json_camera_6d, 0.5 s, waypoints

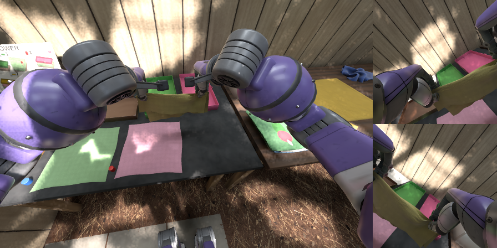R 43 -116 426, -5 41 91, -19 -90 40, 2, tips 15 30 124, 21 45 124, 5 48 125, -12 47 122. L -136 -87 402, -5 40 91, 20 90 -39, 2, tips 15 -43 121, 21 -58 124, 4 -61 124, -13 -57 122. Base. Camera 482, 0 -63 -78
{"right": {"position": [0.043, -0.116, 0.426], "rotation": [-0.980, 0.156, -0.122, -0.192, -0.898, 0.396], "gripper": 0.002, "thumb": [0.015, 0.030, 0.124], "index": [0.021, 0.045, 0.124], "middle": [0.005, 0.048, 0.125], "ring": [-0.012, 0.047, 0.122]}, "left": {"position": [-0.136, -0.087, 0.402], "rotation": [0.979, -0.160, 0.124, 0.196, 0.900, -0.389], "gripper": 0.002, "thumb": [0.015, -0.043, 0.121], "index": [0.021, -0.058, 0.124], "middle": [0.004, -0.061, 0.124], "ring": [-0.013, -0.057, 0.122]}, "base": [0.000, 0.000, 0.000]}

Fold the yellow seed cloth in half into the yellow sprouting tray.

{"right": {"position": [0.044, -0.116, 0.426], "rotation": [-0.980, 0.156, -0.122, -0.192, -0.898, 0.396], "gripper": 0.000, "thumb": [0.016, 0.039, 0.122], "index": [0.020, 0.040, 0.122], "middle": [0.005, 0.045, 0.124], "ring": [-0.012, 0.047, 0.122]}, "left": {"position": [-0.135, -0.088, 0.402], "rotation": [0.979, -0.159, 0.125, 0.196, 0.900, -0.389], "gripper": 0.000, "thumb": [0.016, -0.044, 0.121], "index": [0.021, -0.057, 0.124], "middle": [0.004, -0.061, 0.124], "ring": [-0.013, -0.057, 0.122]}, "base": [0.030, 0.082, 0.034]}
